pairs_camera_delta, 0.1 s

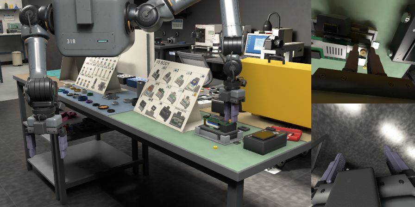R -344 158 1131, 2 97 26, -99 -2 15, 94. L 301 59 1413, 2 97 25, 61 19 -77, 22. Base. Camera 1393, -2 -97 -26

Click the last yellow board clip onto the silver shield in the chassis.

R: position x=+0 y=+0 z=+0 | L: position x=+0 y=-7 z=-2 rotation rx=+0.1 ry=+0.0 rz=+0.0 grip=+6 | base forward=+0 left=+0 turn_left=+0.0
